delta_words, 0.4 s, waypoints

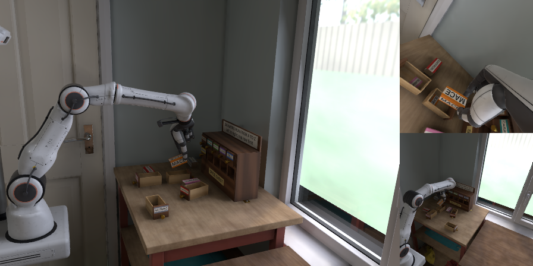R -63 466 1436, 22 97 9, -33 -1 94, 17, tips 21 39 177, 22 91 178, 9 63 90, -14 60 80, -31 59 72. Base. Camera 600, 1 25 97, 100 -3 0

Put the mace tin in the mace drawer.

R right 3 down 8 near 4 tipright 1 close 15t501515496i502485496m500500501r500500500l501500500 B500500500
